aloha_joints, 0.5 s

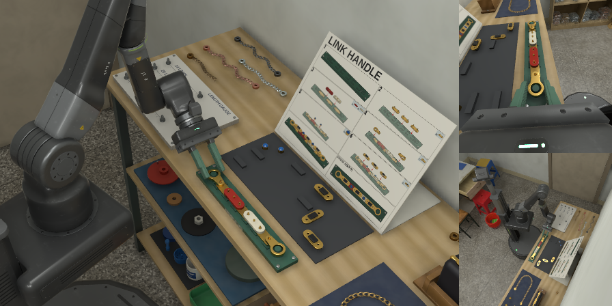R joints -1 47 122 -66 57 -13, 374 -192 884, -22 -77 -60, -96 27 0, 33. Torso joints 458. Base. Camera -397 -936 1972, 54 48 -69, 67 -74 0
[-0.020, 0.819, 2.123, -1.148, 1.002, -0.228, 0.30, 0.458, 0.000, 0.000, 0.000]

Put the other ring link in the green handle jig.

[-0.018, 0.823, 2.123, -1.153, 1.001, -0.223, 0.43, 0.458, 0.000, 0.000, 0.000]
